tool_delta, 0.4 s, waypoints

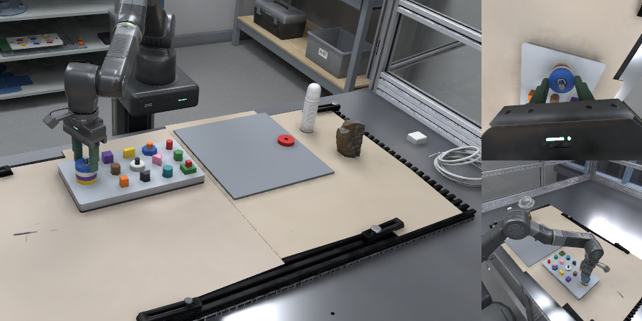R -302 820 1209, 0 100 0, -76 0 64, 51. Base. Camera 1732, 6 54 84, 99 -10 0

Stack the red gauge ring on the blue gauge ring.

R500500501500500500510 B500500500
